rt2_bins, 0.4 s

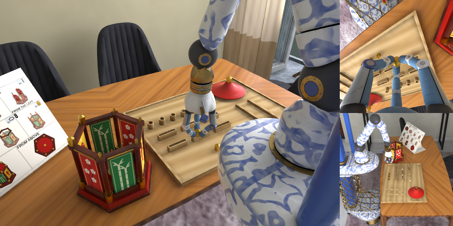R 338 90 863, 2 0 -100, 87 50 1, 12, tips 0 -13 146, 13 8 146, -12 7 146. Base. Camera -161 483 1366, 71 -42 -57, -52 -86 -1

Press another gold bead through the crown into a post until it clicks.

0 129 190 171 128 128 128 254 128 128 128 128 128 128 128 128 128 128 128 128
